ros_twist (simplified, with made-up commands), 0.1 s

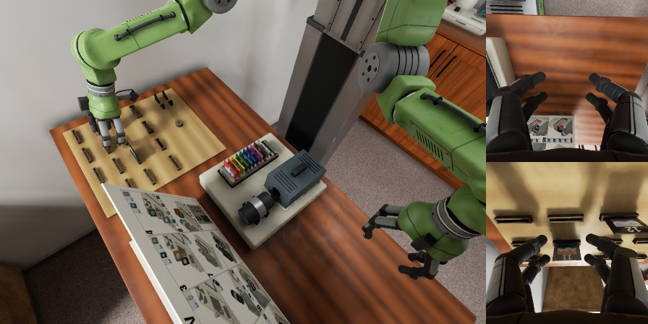R 599 -238 53, 29 0 -96, -1 100 0, 59, tips 19 -38 146, 18 37 147, -18 37 146, -18 -38 147. L 259 444 151, 0 0 -100, 0 100 0, 67, tips 18 41 146, 18 -41 146, -18 -41 146, -18 41 146. Base. Camera 600 329 623, -39 -39 -83, -78 62 8

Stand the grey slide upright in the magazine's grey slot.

right_twist: {linear: {x: 0.000, y: 0.000, z: 0.000}, angular: {x: 0.00, y: 0.00, z: 0.00}}
right_gripper: {position: 0.059}
right_thumb: {thumb_x: 0.000, thumb_y: 0.000, thumb_z: 0.000}
right_index: {index_x: 0.000, index_y: 0.000, index_z: 0.000}
right_middle: {middle_x: 0.000, middle_y: 0.000, middle_z: 0.000}
right_ring: {ring_x: 0.000, ring_y: 0.000, ring_z: 0.000}
left_twist: {linear: {x: 0.000, y: 0.000, z: 0.000}, angular: {x: 0.00, y: 0.00, z: 0.00}}
left_gripper: {position: 0.067}
left_thumb: {thumb_x: 0.000, thumb_y: 0.000, thumb_z: 0.000}
left_index: {index_x: 0.000, index_y: 0.000, index_z: 0.000}
left_middle: {middle_x: 0.000, middle_y: 0.000, middle_z: 0.000}
left_ring: {ring_x: 0.000, ring_y: 0.000, ring_z: 0.000}
cmd_vel: {linear: {x: 0.000, y: 0.000}, angular: {z: 0.00}}
